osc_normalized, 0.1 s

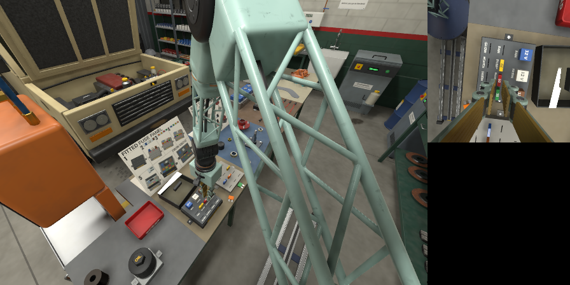R 402 564 96, 1 0 -100, 0 100 0, 16. Camera 46 259 872, 60 44 -67, 59 -80 0

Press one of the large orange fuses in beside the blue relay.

[0.160, -0.007, 0.006, 0.000, 0.000, 0.000, 0.82]
